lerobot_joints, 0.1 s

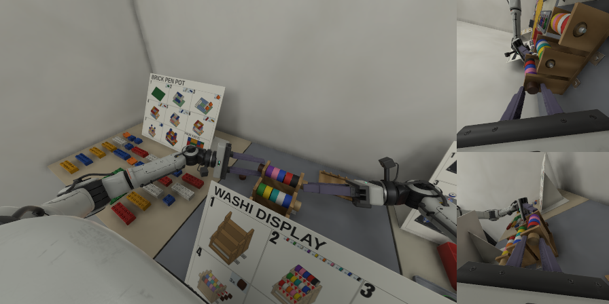R joints 64 24 -71 47 -37 79 -58, 547 -19 108, -19 94 -27, 79 -1 -61, 34. L joints 26 50 -35 89 -46 43 -156, 552 150 109, 44 -89 -16, -35 0 -94, 43. Torso joints 385. Base. Camera 143 43 515, 67 39 -63, 51 -86 0
{"right_j1.pos": 64.4, "right_j2.pos": 23.8, "right_j3.pos": -70.6, "right_j4.pos": 46.6, "right_j5.pos": -37.1, "right_j6.pos": 78.5, "right_j7.pos": -58.0, "right_grip.pos": 26, "left_j1.pos": 25.6, "left_j2.pos": 50.0, "left_j3.pos": -35.1, "left_j4.pos": 89.3, "left_j5.pos": -46.1, "left_j6.pos": 42.9, "left_j7.pos": -155.7, "left_grip.pos": 33, "t1.pos": 384.9, "forward.pos": 0.0, "left.pos": 0.0, "turn_left.pos": 0.0}

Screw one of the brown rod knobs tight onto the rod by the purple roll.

{"right_j1.pos": 64.3, "right_j2.pos": 24.1, "right_j3.pos": -70.6, "right_j4.pos": 47.1, "right_j5.pos": -37.1, "right_j6.pos": 78.1, "right_j7.pos": -57.8, "right_grip.pos": 33, "left_j1.pos": 26.0, "left_j2.pos": 49.8, "left_j3.pos": -35.2, "left_j4.pos": 88.8, "left_j5.pos": -46.1, "left_j6.pos": 43.7, "left_j7.pos": -155.8, "left_grip.pos": 34, "t1.pos": 384.9, "forward.pos": 0.1, "left.pos": 0.0, "turn_left.pos": 0.0}
